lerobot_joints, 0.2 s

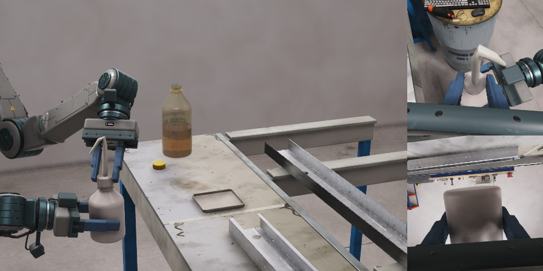R joints 22 -8 85 52 -49 -57, 742 -36 1118, 73 66 -18, -67 74 -1, 71. L joints 46 -16 76 28 -97 130, 736 -39 1213, 25 -67 -70, -94 -35 0, 32. Torso joints 943. Camera 1484 -1106 1771, -41 84 -34, 90 44 0
{"right_j1.pos": 21.6, "right_j2.pos": -8.3, "right_j3.pos": 85.3, "right_j4.pos": 51.5, "right_j5.pos": -49.3, "right_j6.pos": -57.4, "right_grip.pos": 64, "left_j1.pos": 46.1, "left_j2.pos": -15.8, "left_j3.pos": 76.2, "left_j4.pos": 27.5, "left_j5.pos": -97.3, "left_j6.pos": 129.9, "left_grip.pos": 30, "t1.pos": 942.7}

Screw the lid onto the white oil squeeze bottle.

{"right_j1.pos": 25.2, "right_j2.pos": -4.8, "right_j3.pos": 80.2, "right_j4.pos": 62.8, "right_j5.pos": -57.4, "right_j6.pos": -64.6, "right_grip.pos": 56, "left_j1.pos": 49.4, "left_j2.pos": -14.1, "left_j3.pos": 70.1, "left_j4.pos": 33.3, "left_j5.pos": -100.5, "left_j6.pos": 121.6, "left_grip.pos": 21, "t1.pos": 942.8}
